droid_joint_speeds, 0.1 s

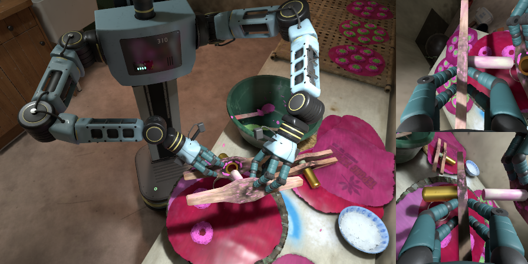R joints 80 29 -93 107 -129 35 -98, 505 101 246, 42 70 -57, 83 -4 56, 10, tips 19 -12 130, 19 15 131, -19 15 131, -19 -11 130. L joints -58 134 47 83 151 -37 -11, 631 178 326, 42 -61 -67, -83 4 -56, 10, tips 18 14 129, 19 -13 131, -19 -13 131, -19 13 130. Torso joints 704. Camera 879 -62 917, -60 18 -78, 29 96 -1

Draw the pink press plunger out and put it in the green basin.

[0.03, -0.01, 0.02, -0.01, 0.06, 0.02, -0.03, 1.00, 0.000, 0.000, 0.000, 0.000, 0.000, 0.000, 0.000, 0.000, 0.000, 0.000, 0.000, 0.000, -0.01, -0.01, 0.05, -0.02, -0.05, -0.04, 0.03, 1.00, 0.000, 0.000, 0.000, 0.000, 0.000, 0.000, 0.000, 0.000, 0.000, 0.000, 0.000, 0.000, 0.100]
